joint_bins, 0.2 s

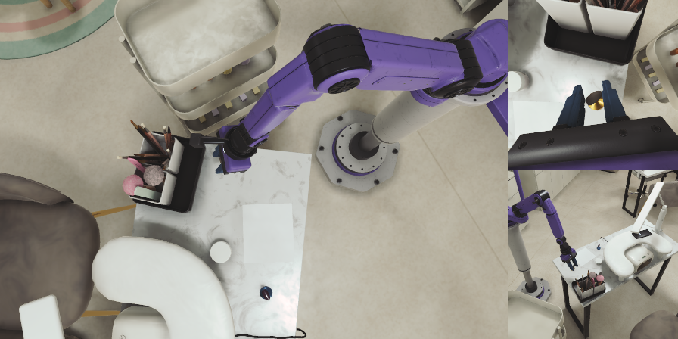R joints 0 15 48 114 164 5 20, 552 -100 114, 39 -7 -92, -30 -95 -5, 30. Camera 534 69 999, -5 -13 -99, -88 48 -2

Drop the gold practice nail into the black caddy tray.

84 183 135 111 126 122 127 53
